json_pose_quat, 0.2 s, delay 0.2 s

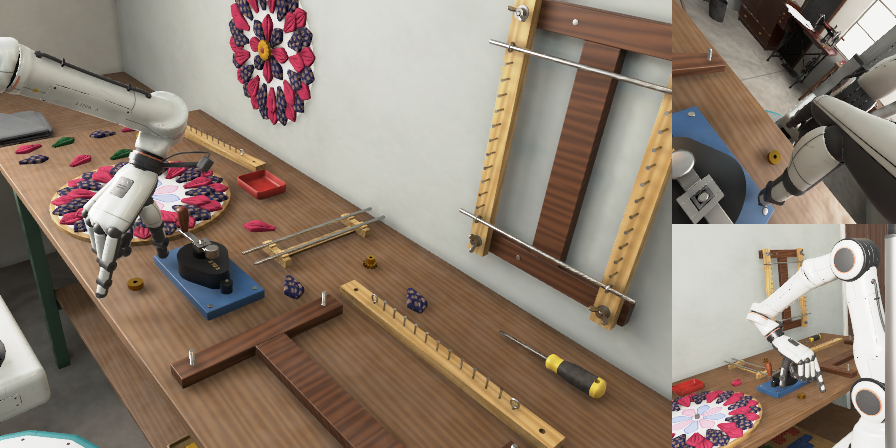R 383 -54 848, 0 2 -100, -94 -34 -1, 92, tips 21 -10 176, 21 144 178, 9 62 105, -14 57 94, -30 56 84. Base. Camera 39 -1012 1524, 58 64 -50, 76 -64 5
{"arm": {"position": [0.383, -0.054, 0.848], "rotation": [0.008, -0.817, 0.576, 0.003], "gripper": 0.092, "thumb": [0.021, -0.010, 0.176], "index": [0.021, 0.144, 0.178], "middle": [0.009, 0.062, 0.105], "ring": [-0.014, 0.057, 0.094], "little": [-0.030, 0.056, 0.084]}, "base": [0.000, 0.000, 0.000]}

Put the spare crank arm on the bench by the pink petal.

{"arm": {"position": [0.396, -0.057, 0.864], "rotation": [0.008, -0.889, 0.458, 0.001], "gripper": 0.061, "thumb": [0.022, 0.013, 0.177], "index": [0.021, 0.124, 0.178]}}
